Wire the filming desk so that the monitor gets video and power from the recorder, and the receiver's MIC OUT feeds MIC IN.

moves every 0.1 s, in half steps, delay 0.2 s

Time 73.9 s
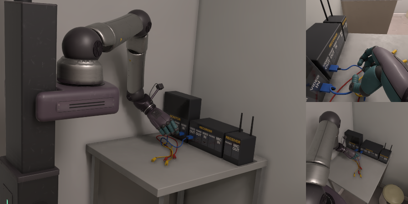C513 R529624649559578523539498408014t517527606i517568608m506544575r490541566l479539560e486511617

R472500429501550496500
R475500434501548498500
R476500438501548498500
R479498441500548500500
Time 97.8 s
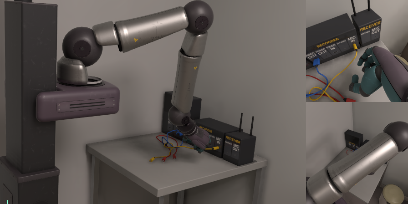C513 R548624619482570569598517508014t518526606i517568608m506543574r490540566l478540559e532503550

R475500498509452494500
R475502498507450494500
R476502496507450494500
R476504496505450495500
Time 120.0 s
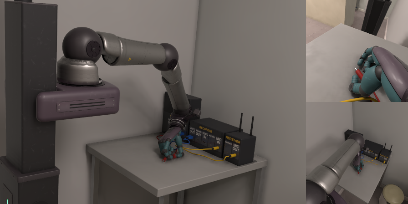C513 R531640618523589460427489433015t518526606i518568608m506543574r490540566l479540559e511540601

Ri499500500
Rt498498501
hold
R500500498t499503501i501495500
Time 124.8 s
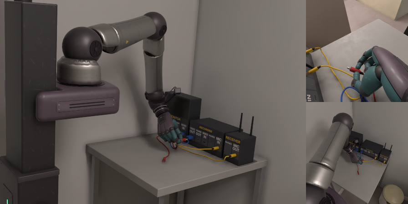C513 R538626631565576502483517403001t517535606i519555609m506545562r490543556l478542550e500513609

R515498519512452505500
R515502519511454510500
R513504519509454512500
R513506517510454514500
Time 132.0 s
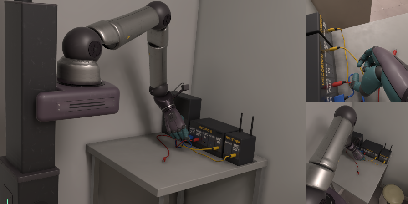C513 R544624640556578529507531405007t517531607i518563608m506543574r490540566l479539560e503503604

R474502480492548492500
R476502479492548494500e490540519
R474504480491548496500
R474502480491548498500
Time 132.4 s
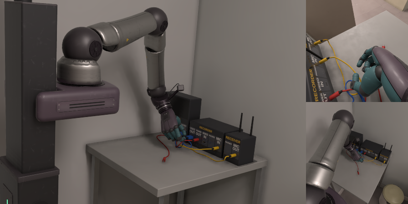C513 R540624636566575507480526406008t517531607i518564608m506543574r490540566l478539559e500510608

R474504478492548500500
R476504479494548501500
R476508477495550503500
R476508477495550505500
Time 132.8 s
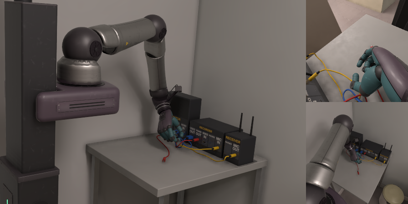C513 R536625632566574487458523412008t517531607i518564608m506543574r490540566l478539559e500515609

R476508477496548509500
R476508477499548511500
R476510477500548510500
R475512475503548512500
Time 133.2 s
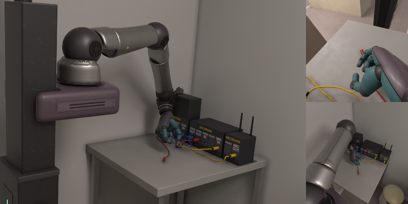C513 R532626629557576468435518427008t517531607i518564608m506543574r490540566l478539559e503521608

R474512478503548512500e542530463
R476510477505548513500e551528454
R475510475505548513500e556528445
R478510477507548511500e553524441
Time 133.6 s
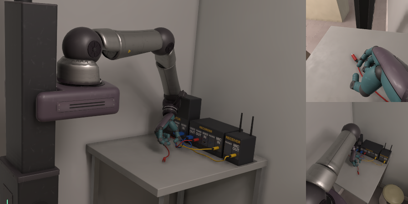C513 R527628625542579455416514447008t517531607i518564608m506543574r490540566l478539559e508525604

R478510479506542509500e550524442
R481508482506536507500e541518449
R486506485506528507500e532512455
R489504488505520505500e525512467
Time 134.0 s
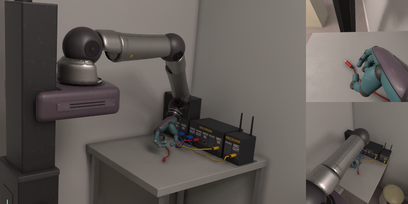C513 R523631621523583449404510473008t517531607i518564608m506543574r490540566l478539559e519530593

R494502491503512503500
hold
hold
R500498498
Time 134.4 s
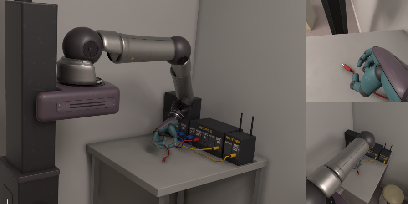C513 R521631619516584449402508482008t517531607i518564608m506543574r490540566l478539559e522531589

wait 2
R498504490503500503500i500499500
R498512482504500507500
R498524476504498509500
R498534476505498511500
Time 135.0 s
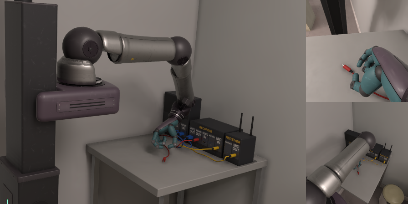C513 R521632619515585450402507482007t517531607i518563608m506543574r490540566l478539559e523532588

R497538480
R499536486
R500528492
R499522496
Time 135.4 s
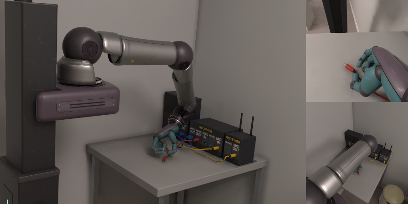C513 R521637616511587451402502482007t517531607i518563608m506543574r490540566l478539559e523535586

R500512498
hold
hold
Rt500505500i500495501
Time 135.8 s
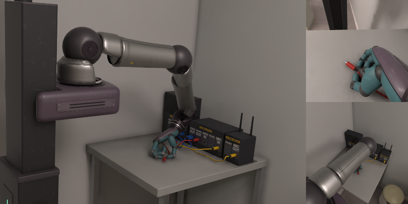C513 R521641615511587451402502482007t517531607i518563607m506543574r490540566l478539559e523538586

hold
Ri500495500
Ri501495500
Rt500502500i501495500
Ri501495500
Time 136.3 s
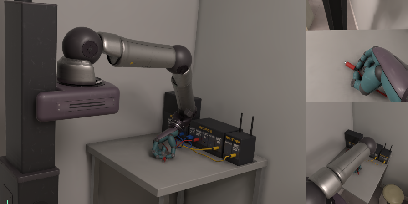C513 R520641615511587451402502482000t518535607i518558608m506543574r490540566l478539559e523538586

Rt500500499i500498499r500500499
Rt500504497i500495497m500500498r500500498l501501498
Rt501507496i501493496m500500497r500500497
Ri501494497m500500497r500500497l501501497
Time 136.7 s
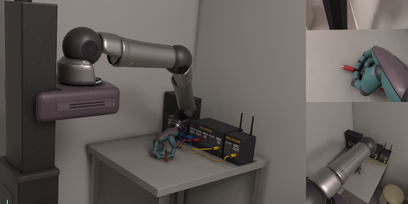C513 R521641615511587451402502482000t517536606i519554607m506543574r490540565l479539559e523538586

Rt501504499i501497499m500500497r500500497
Rt501503499m500500497r500500497l500500498
Rm500500497r500500497l500500498
Rm500500497r500500497l500500498
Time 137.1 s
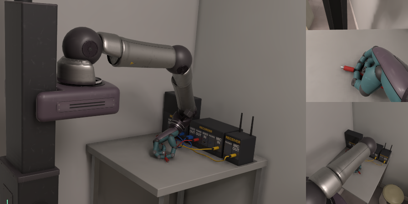C513 R521641615511587451402502482000t517536606i519553607m507543570r490540562l479540556e523538586

Rm500500497r500501498l500501498
R499494496
R500488498498500500500
R500480498
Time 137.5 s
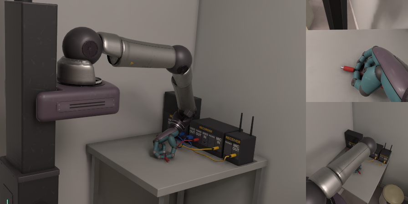C513 R521641615511587451402502482000t518536606i520553608m507543566r490541559l479541553e523538586

R500470498496500499500
R500458498493500498500
R500452498491500498500
R500462498
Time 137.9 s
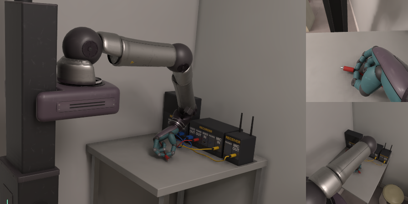C513 R521637615512586449402502481000t518536606i520553608m507543566r490541559l478541553e523536586

hold
hold
hold
hold
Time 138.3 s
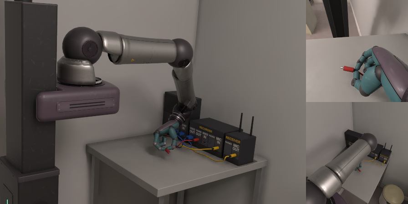C513 R521632615512584447402502481000t518536606i520553608m507543566r490541559l478541553e523533586

R497486497502494500500
R495472497504486499500
R495452495508476498500
R493440496512468497500
R493428496514462497500
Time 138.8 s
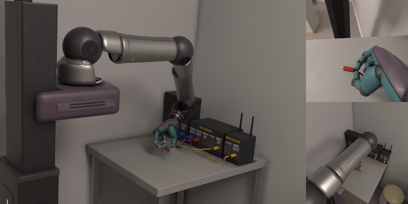C513 R520629615515585449403503475000t518536606i520553608m507543566r490541559l478541553e524529586

R491422498514456499500
R490426502514454499500
R492434508512452499500
R491448515510452498500
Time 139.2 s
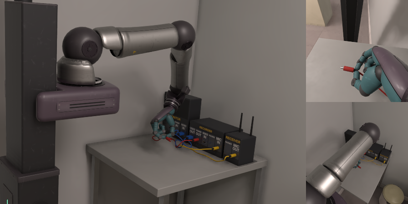C513 R520618615526588460410507457000t518536606i520553608m507543566r490541559l478541553e524518585

R493458520510452498500
R494466526510450498500
R495472530508450498500
R496480532507450496500
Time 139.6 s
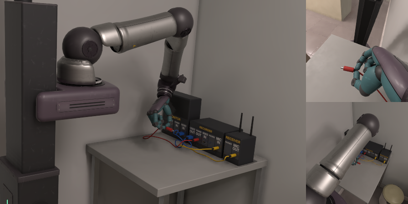C513 R519610619537590476428511432000t518536606i520553608m507543566r490541559l478541553e520506586

R497486536507452496500
R497490538507452496500
R498494540507450496500
R498498544507450496500
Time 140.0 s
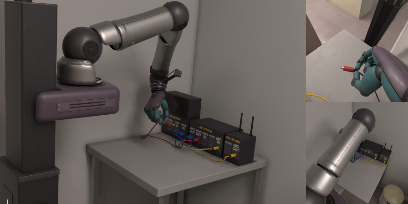C513 R519607625543590489447515417000t518536606i520553608m507543566r490541559l478541553e517503588

R499502546507450496500
R498506548507450496500
R498510550509450496500
R499514554509452494500
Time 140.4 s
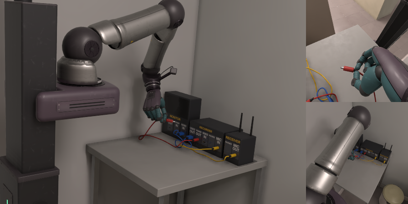C513 R518607634545589507476520405000t518536606i520553608m507543566r490541559l478541553e513501593

R500520558509452494500
R501530564509452494500
R500538568509450494500
R502550576510452491500
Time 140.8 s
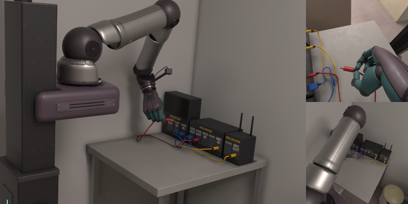C513 R518611645544587523503525403000t518536606i520553608m507543566r490541559l478541553e510502597

R504562583512452489500t500504498i500496498m500501499r499501499
R508572591512454489500t500505498i500495498m500501498r499501498l500500499
R511576592512456491500t501506497i501494497
R517570584509462496500t501507497r500501498l500501499
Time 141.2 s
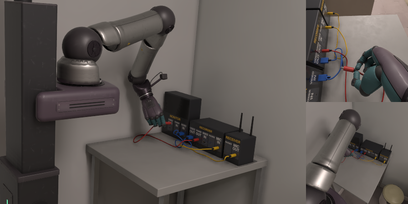C513 R519620659540583540530529409000t517536606i519553608m507544565r490542558l478541553e506510604

R522558571506470500500t501508496i501493496m500501499l500501499
R528540553503482503500t501509496
R528526536500490506500i501492496
R519512520
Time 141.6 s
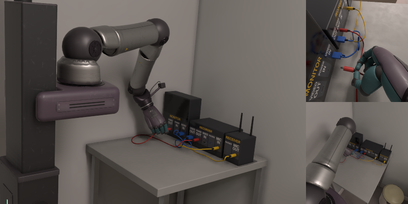C513 R522630673532581549547532417000t517537606i519553608m507545563r490543556l478542551e503520608

Rt501506497i501494497
Rt501504498i501496498
Rm500499501r500500501l501499501
hold
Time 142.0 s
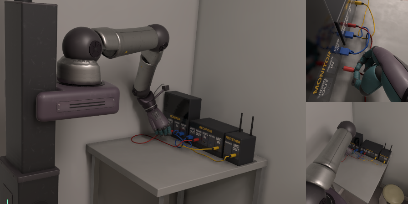C513 R524632675529582549547532418000t517536607i519553608m507545563r490543556l478542551e503523608

Rt501505498m500499502
R502498500
R507498504500498502500
R512498507
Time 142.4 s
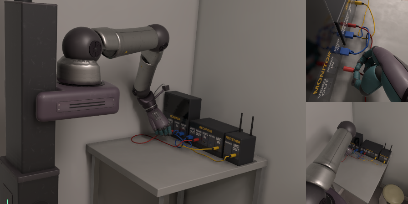C513 R524632676529582549547532418000t517536607i519553608m507544565r490543557l479541552e503523608

R514498507
R512498507500500500500
R510498506
R510498506
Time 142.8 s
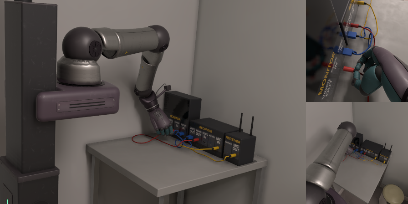C513 R526632677528582550548533418000t517536607i519553608m507544565r490543557l479541552e504524608

R509498504
R509498502
R507498502
Rt502506497i501495497m500501499
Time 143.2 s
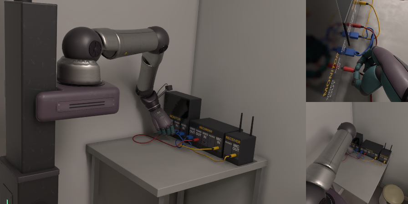C513 R527632678529582549548533418000t517536607i519553608m507544565r490543557l479541552e503525608

Rt502507496i501494496r500500499
Ri501493496m500501498l500500499
Rt502508496i501492496
Rt502509495i502492495r500501499l500501499
Rt502510495i502491495
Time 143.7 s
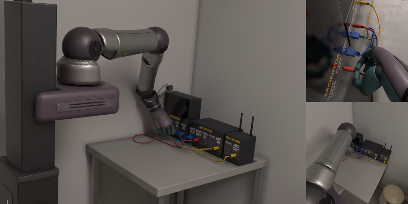C513 R528632678529582549548533418000t517537607i519553608m507545563r490542557l478541552e503525608

R506496500i501490494
R510494506
R512494507t502510495
R515492511
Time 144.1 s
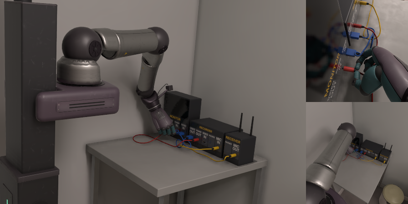C513 R528633678529582549547532418000t516537606i520553608m507545563r490543556l478542551e503525608

R517492512
R517490512
hold
hold
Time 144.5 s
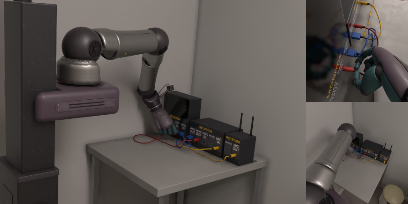C513 R529632679529583549547532418000t517537607i522553608m507545563r490543556l478542551e503526608

R510492506
R507494502
R502496501
R500496498
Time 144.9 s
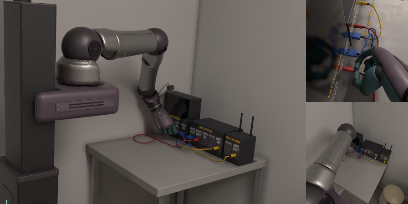C513 R529632679529582549547533418000t517537607i522553608m507545563r490543556l478542551e503526608

hold
hold
hold
hold
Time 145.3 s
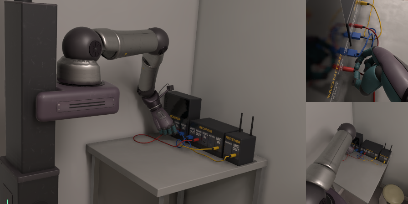C513 R529632679529582549547533418000t517537607i522553609m507545563r490543556l478542551e503526608

Rt502507496i499493495m500499502r500499502l500499501
Rt501502498i498500498m500498507r500499503l501498505
Rt501497499i498506499m500499507r500498508l501497506
Rt501497500i498507500m500500506r500498507l501498506
Rt501497500i499507500m500500505
R499498496i498504500r500500502
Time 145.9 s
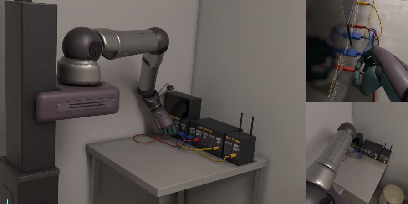C513 R529632679529582549547533418000t517536606i520555608m507543569r490542560l479540555e503526608

Ri499501500r500500502l500500501
R495496495r500500501l500500501
R486486487500498498500i500499500
R476476479499494494500i500499500
